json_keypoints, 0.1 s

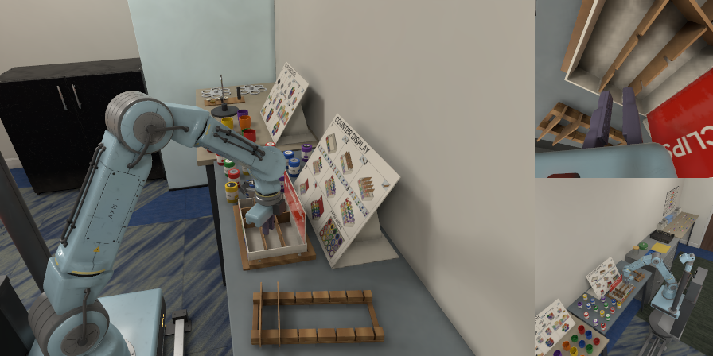R 495 242 84, 1 -1 -100, 67 74 0, 15. Base. Camera 384 -496 694, 13 84 -52, 98 -17 -4
{"arm": {"points": [493.7, 242.9, 204.3, 482.9, 229.2, 84.2, 506.3, 255.2, 84.3]}, "base": [0.0, 0.0, 0.000]}

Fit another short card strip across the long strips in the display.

{"arm": {"points": [492.2, 208.3, 205.3, 479.0, 196.7, 85.4, 506.2, 218.7, 85.3]}, "base": [0.0, -0.1, 0.000]}
